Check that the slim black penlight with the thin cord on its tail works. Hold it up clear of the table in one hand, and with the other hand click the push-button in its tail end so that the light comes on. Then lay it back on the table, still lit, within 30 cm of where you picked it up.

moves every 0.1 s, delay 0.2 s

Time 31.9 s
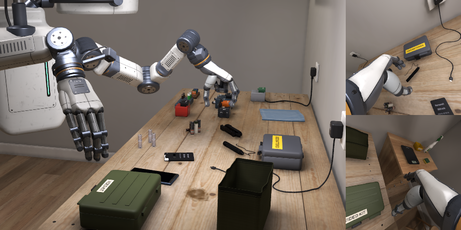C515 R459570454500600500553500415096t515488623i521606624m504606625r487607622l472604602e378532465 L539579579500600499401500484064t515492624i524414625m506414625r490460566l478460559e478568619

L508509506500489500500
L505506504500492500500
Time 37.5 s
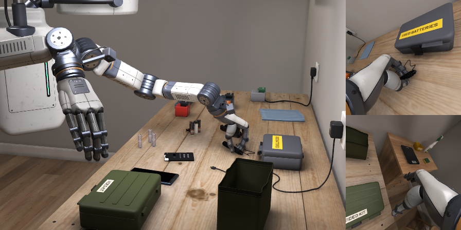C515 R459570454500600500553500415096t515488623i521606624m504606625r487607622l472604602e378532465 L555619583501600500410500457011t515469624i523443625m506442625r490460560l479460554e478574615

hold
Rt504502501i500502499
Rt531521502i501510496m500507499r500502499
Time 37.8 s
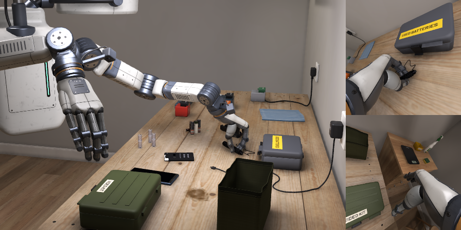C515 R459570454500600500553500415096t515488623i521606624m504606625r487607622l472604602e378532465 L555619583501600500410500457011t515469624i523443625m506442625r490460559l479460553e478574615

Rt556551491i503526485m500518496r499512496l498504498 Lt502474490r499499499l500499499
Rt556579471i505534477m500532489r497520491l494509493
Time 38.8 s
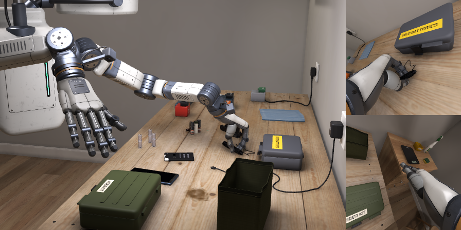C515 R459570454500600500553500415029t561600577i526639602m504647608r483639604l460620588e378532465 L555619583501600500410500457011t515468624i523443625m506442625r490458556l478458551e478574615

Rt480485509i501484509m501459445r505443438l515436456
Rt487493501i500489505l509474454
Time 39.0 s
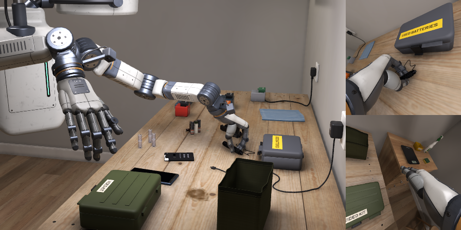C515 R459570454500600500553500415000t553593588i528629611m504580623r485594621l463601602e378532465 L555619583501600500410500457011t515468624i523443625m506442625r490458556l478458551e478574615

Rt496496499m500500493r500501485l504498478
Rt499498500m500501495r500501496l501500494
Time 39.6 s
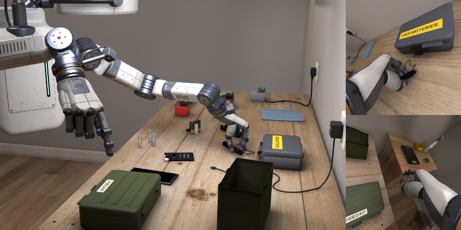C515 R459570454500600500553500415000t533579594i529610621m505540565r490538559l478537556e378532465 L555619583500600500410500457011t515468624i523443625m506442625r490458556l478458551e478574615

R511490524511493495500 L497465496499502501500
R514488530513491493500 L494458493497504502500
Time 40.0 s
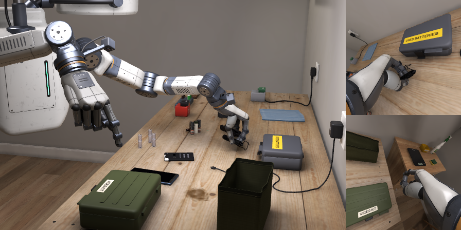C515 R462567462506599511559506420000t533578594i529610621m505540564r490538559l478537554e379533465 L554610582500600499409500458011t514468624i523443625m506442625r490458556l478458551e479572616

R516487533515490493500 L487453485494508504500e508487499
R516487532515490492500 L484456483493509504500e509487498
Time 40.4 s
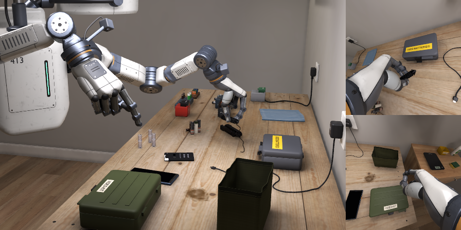C515 R470561477513593534572514432000t533578594i529610621m505540564r490538559l478537554e382534466 L549589576496600492405493468011t514468624i523443625m506442625r490458556l478458551e482567616

R516487533514490493500 L473474471491512504500e506494496
R516487532514490492500 L469480468490512505500e504492499
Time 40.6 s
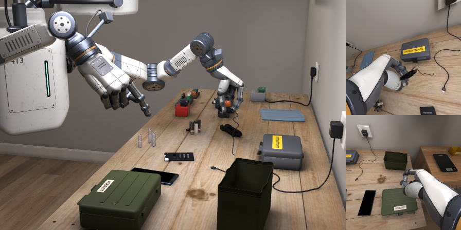C515 R473558485516588545578517440000t533578594i529610621m505540564r490538559l478537554e384536467 L544580572492599487404489476011t514468624i523443625m506442625r490458556l478458551e483565615

R516488533515490492500 L467481466490513506500e504490500
R516489533514490493500 L466483465490514506500e505492497
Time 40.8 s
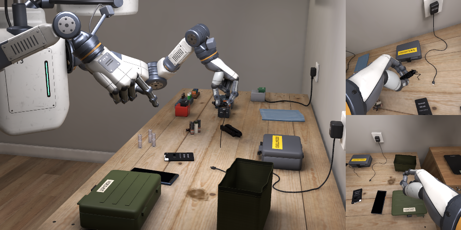C515 R477554492516582555583519448000t533578594i529610621m505540564r490538559l478537554e387538469 L538574566488598482402485485011t514468624i523443625m506442625r490458556l478458551e485564614

R515492533513491493500 L466484464490514505500e506494495
R513497532512492494500 L467484465490513505500e506493495
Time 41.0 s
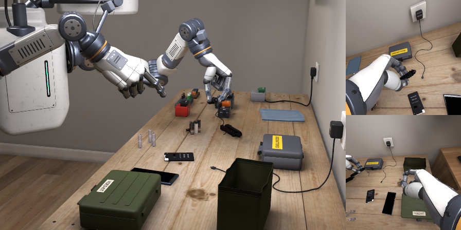C515 R480551500516574565588519456000t533578594i529610621m505540564r490538559l478537554e390540470 L531570558482595476402481496011t514468624i523443625m506442625r490458556l478458551e485561614

R511502530510494495500e509510507 L468484466490512505500e506491496
R507507525507496496500e504505503 L471486470491511505500
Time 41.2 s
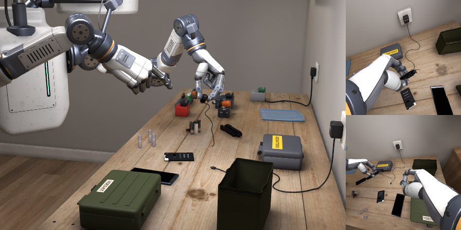C515 R484549508515567573592518465000t533578594i529610621m505540564r490538559l478537554e393543473 L523566551476593472403478508011t514468624i523443625m506442625r490458556l478458551e487560613

R504509520505497497500e502503501 L477489476492509505500
R503507513503498498500e499502500 L485492483494506503500
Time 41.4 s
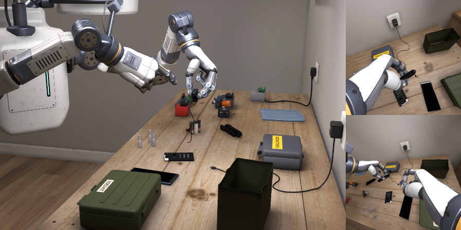C515 R486549514513561579594517471000t533578594i529610621m505540564r490538559l478537554e396545475 L516563543471590468405476519011t514468624i523443625m506442625r490458556l478458551e488558612

R502504506 L492496491497503502500
L497498496
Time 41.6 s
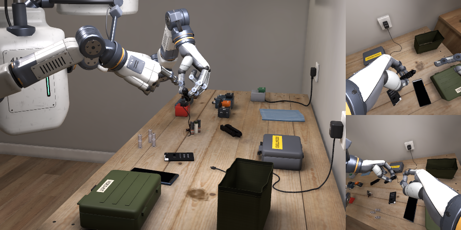C515 R487551519512557581595516474000t533578594i529610621m505540564r490538559l478537554e396546475 L510560538465587465407474527011t514468624i523443625m506442625r490458556l478458551e489556612

R500500501
hold
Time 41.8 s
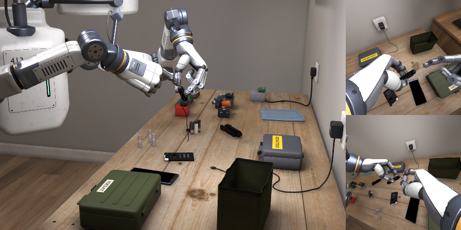C515 R488552521512556582596515475000t533578594i529610621m505540564r490538559l478537554e396546475 L508559535463586464409473530011t514468624i523443625m506442625r490458556l478458551e489555611

hold
hold
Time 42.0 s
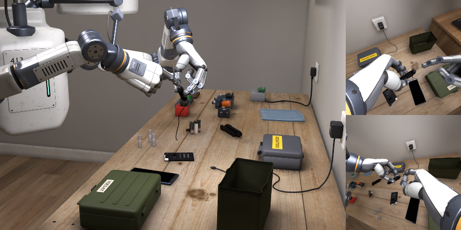C515 R488552521512556582596515475000t533578594i529610621m505540564r490538559l478537554e396546475 L508559535463586464409473530011t514468624i523443625m506442625r490458556l478458551e490555611

hold
hold
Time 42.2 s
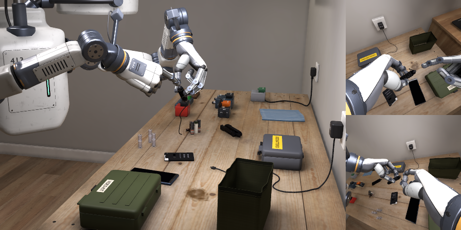C515 R488552521512556582596515475000t533578594i529610621m505540564r490538559l478537554e396546475 L508559535463585464409473530011t514468624i523443625m506442625r490458556l478458551e490555611

hold
hold
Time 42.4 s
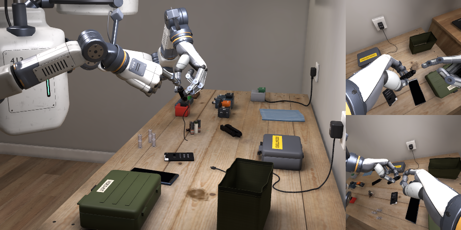C515 R488552521512556582596515475000t533578594i529610621m505540564r490538559l478537554e396546475 L508559535463585464409473530011t514468624i523443625m506442625r490458556l478458551e490555611

hold
R500501502e499497499
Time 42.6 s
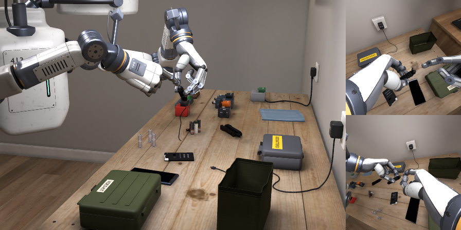C515 R488552521512556582596515475000t533578594i529610621m505540564r490538559l478537554e396546475 L508559535463585464409473530011t514468624i523443625m506442625r490458556l478458551e490555611

R501503504e499496499
R501503504e501497500
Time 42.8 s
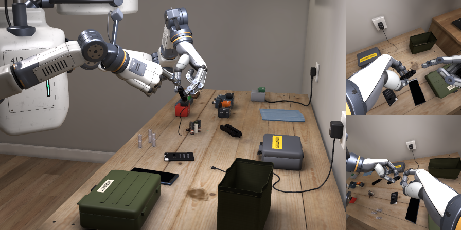C515 R488552521512556582596515475000t533578594i529610621m505540564r490538559l478537554e396546475 L508559535463585464409473530011t514468624i523443625m506442625r490458556l478458551e490555611

R501502504e501496500
R501503505e499494499
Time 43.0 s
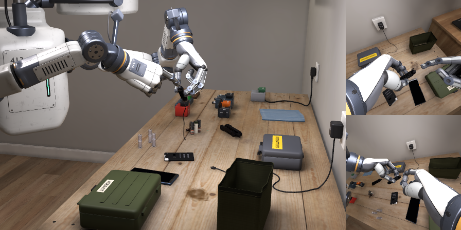C515 R488553522512556582596515475000t533578594i529610621m505540564r490538559l478537554e396545475 L508559535463585464409473530011t514468624i523443625m506442625r490458556l478458551e490555611

R501503505e499494499
R501503504e501495500
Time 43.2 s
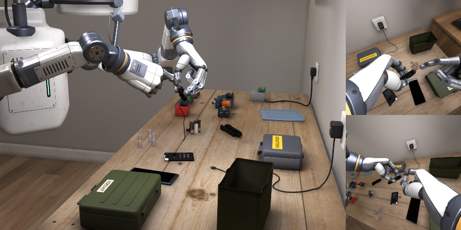C515 R488553523512556582596515475000t533578594i529610621m505540564r490538559l478537554e396544475 L508559535463585464409473530011t514468624i523443625m506442625r490458556l478458551e490555611

R501502504e500497500
R500502504e500498500
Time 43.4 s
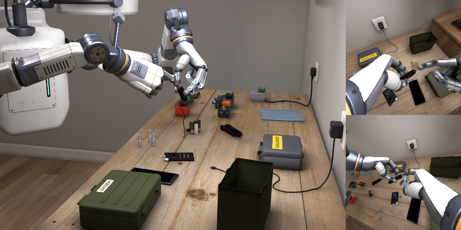C515 R488554524512556582596515475000t533578594i529610621m505540564r490538559l478537554e396543474 L508559535463585464409473530011t514468624i523443625m506442625r490458556l478458551e490555611

R500502503e500499500
R501502503e500497500
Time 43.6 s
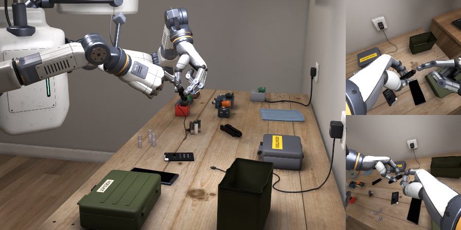C515 R489554525512556582596515475000t533578594i529610621m505540564r490538559l478537554e396542474 L508559535463585464409473530011t514468624i523443625m506442625r490458556l478458551e490555611

R501502503e500496500
R500501503e501495500
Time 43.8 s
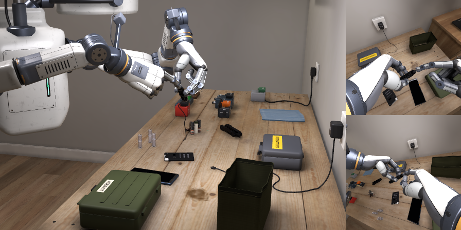C515 R489555526512556582596515475000t533578594i529610621m505540564r490538559l478537554e396542474 L508559535463585464409473530011t514468624i523443625m506442625r490458556l478458551e490555611

R500502504e501496500
R500502504i500499501e501497501
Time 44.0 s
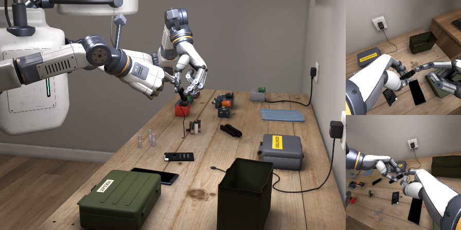C515 R489555526513556582596515475000t533578594i529610621m505540564r490538559l478537554e396541474 L508559535463585464409473530011t514468624i523443625m506442625r490458556l478458551e490555611

R500500500500500500500 L500500500
hold
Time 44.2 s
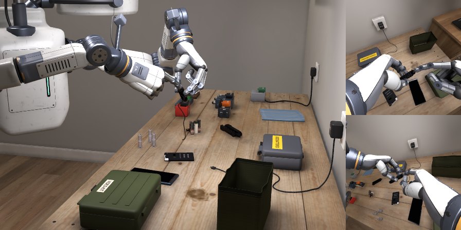C515 R489555527513556582595515475000t533578594i529611621m505540564r490538559l478537554e396540474 L508559535463585464409473530011t514468624i523443625m506442625r490458556l478458551e490555611

Ri499498501
Ri500499500
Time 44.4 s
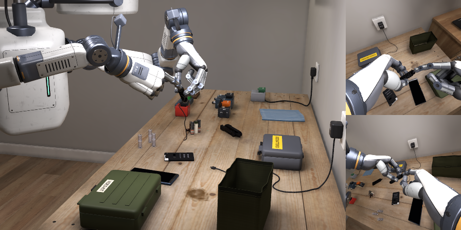C515 R489555527513556582595515474000t533578594i529611621m505540564r490538559l478537554e395540474 L508559535463585464409473530011t514468624i522443625m506442625r490458556l478458551e489555611

hold
hold
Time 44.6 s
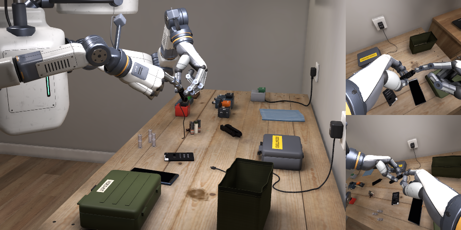C515 R489555526513556582595515474000t533578594i529610622m505540564r490538559l478537554e395540474 L508559535463585464409473530011t514468624i522443625m506442625r490458556l478458551e489555611

R500500500500499501500i500499500
R499498496
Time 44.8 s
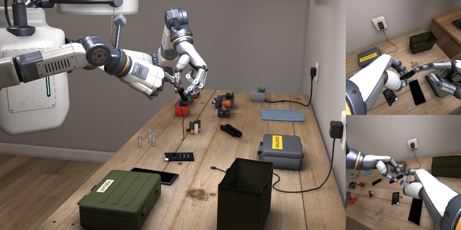C515 R489555526513556582595515474000t533578594i529610621m505540564r490538559l478537554e395540474 L508559535463585464409473530011t514468624i522443625m506442625r490458556l478458551e489555611

R498495491
R497493485
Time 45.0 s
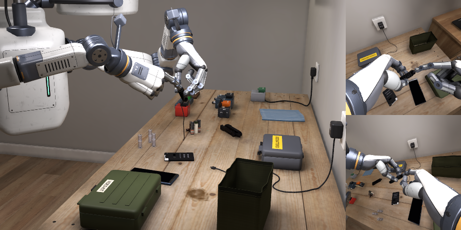C515 R489555526513556582595515474000t533578594i529610621m505540564r490538559l478537554e396540474 L508559535463585464409473530011t514468624i522443625m506442625r490458556l478458551e489555611

R497492483i500501500
R498494489
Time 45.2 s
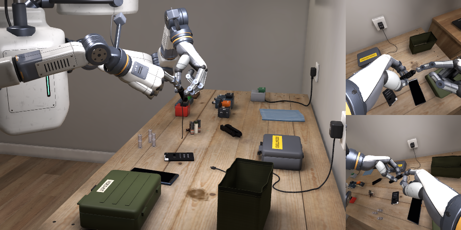C515 R488554525512556582596516475000t533578594i529609621m505540564r490538559l478537554e395539474 L508559535463585464409473530011t514468624i522443625m506442625r490458556l478458551e489555611

R500498497 Lt504475490m500512494r500499500
hold
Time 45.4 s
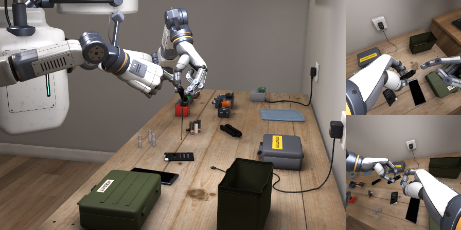C515 R488552521512556582595516475000t533578594i529609621m505540564r490538559l478537554e394539473 L508559535463585464409473530011t514468624i523443625m506442625r490458556l478458551e489555611

hold
hold
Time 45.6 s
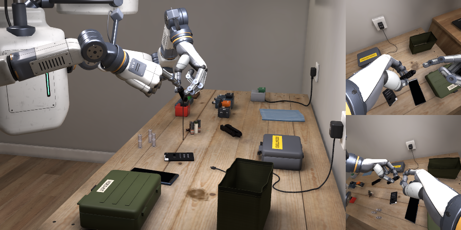C515 R488552520512556582596516475000t533578594i529610621m505540564r490538559l478537554e394539473 L508559535463585464409473530011t514468624i523443625m506442625r490458556l478458551e489555611

hold
hold
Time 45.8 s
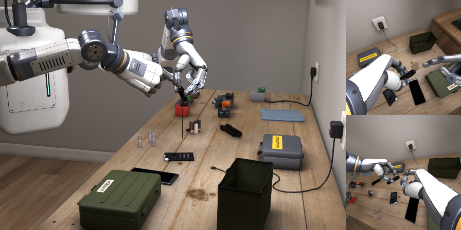C515 R488552520512556582596516475000t533578594i529610621m505540564r490538559l478537554e394539473 L508559535463585464409473530011t515468624i523443625m507442625r490457556l478458551e489555611

hold
hold
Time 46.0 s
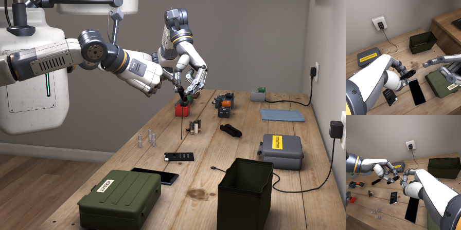C515 R488552520512556582596516475000t533578594i529610621m505540564r490538559l478537554e394539473 L508559535463585464409473530011t515468624i523443625m507442625r490457556l478458551e489555611

hold
hold
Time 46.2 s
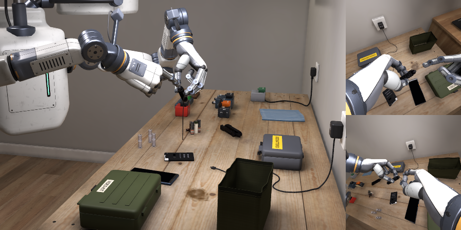C515 R488552520512556582596516475000t533578594i529610621m505540564r490538559l478537554e394539473 L508559535463585464409473530011t515468624i523443625m507442625r490457556l478458551e489555611

hold
hold
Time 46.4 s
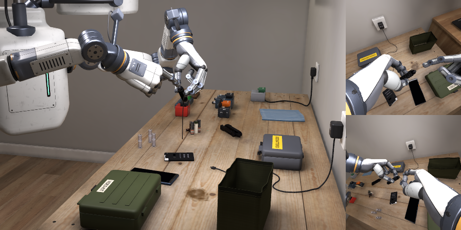C515 R488552520512556582596516475000t533578594i529610621m505540564r490538559l478537554e394539473 L508559535463585464409473530011t515468624i523443625m507442625r490457556l478458551e489555611

hold
hold
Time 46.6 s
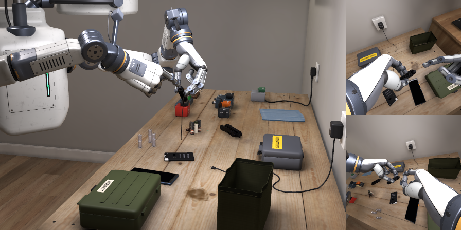C515 R488552520512556582596516475000t533578594i529610621m505540564r490538559l478537554e394539473 L508559535463585464409473530011t515468624i523443625m507442625r490457556l478458551e489555611

Lt504475491i499512496m498513494
hold
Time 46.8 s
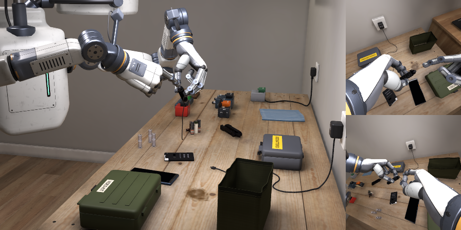C515 R488552520512556582596516475000t533578594i529610621m505540564r490538559l478537554e394539473 L508559535463585464409473530011t515468624i523443625m507442625r490457556l478458551e489555611

hold
hold
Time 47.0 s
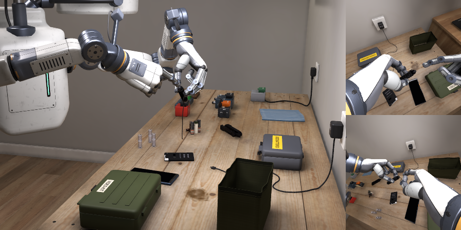C515 R488552520512556582596516475000t533578594i529610621m505540564r490538559l478537554e394539473 L508559535463585464409473530011t515468624i523443625m507442625r490457556l478458551e489555611

hold
hold
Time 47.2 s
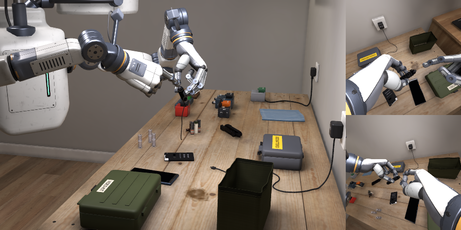C515 R488552520512556582596516475000t533578594i529610621m505540564r490538559l478537554e394539473 L508559535463585464409473530011t515468624i524442626m506442625r490457556l478458551e489555611

hold
hold
